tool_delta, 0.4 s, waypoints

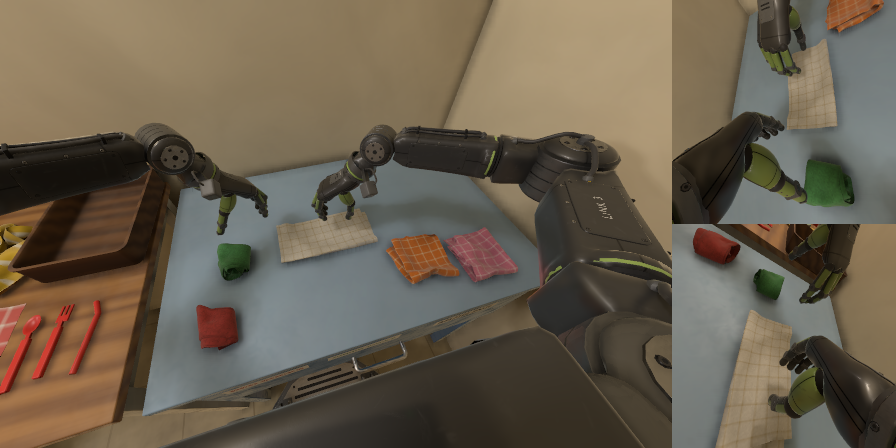R 0 473 395, 10 99 -3, -99 10 10, 48, tips 15 15 124, 21 78 126, 4 79 125, -13 79 122, -28 81 110. L -221 433 347, -16 97 -18, -68 -24 -69, 96, tips 15 9 124, 21 -102 125, 4 -102 125, -13 -103 121, -28 -102 104. Base. Head -15 52. Camera 1371, 0 79 61, 100 0 0

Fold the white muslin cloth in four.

R516527530490497459499t500500500i500500500m500500500r500499501l500499500 L508549509512491548499t500500500i500500500m500500500r500500500l500500500 B500500500 E500500
